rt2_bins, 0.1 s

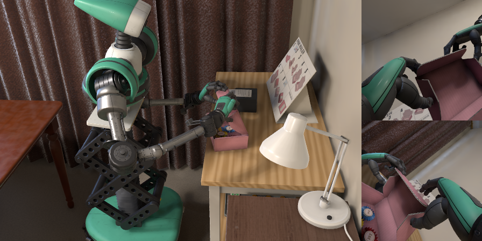R 493 -77 979, 45 65 -61, 6 66 75, 68, tips 15 5 124, 23 88 125, 6 88 125, -10 40 66, -22 39 59. L 456 83 955, 92 -39 -7, 0 17 -99, 69, tips 15 -5 124, 24 -89 125, 7 -89 125, -10 -40 66, -21 -39 60. Base. Camera 517 -1490 1798, -14 84 -52, 99 13 -5

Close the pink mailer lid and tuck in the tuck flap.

0 128 128 128 128 128 128 82 128 128 128 128 128 128 128 128 128 128 128 128 128 128 128 128 128 128 128 128 128 80 128 128 128 128 128 128 128 128 128 128 128 128 128 128 128 128 128 128
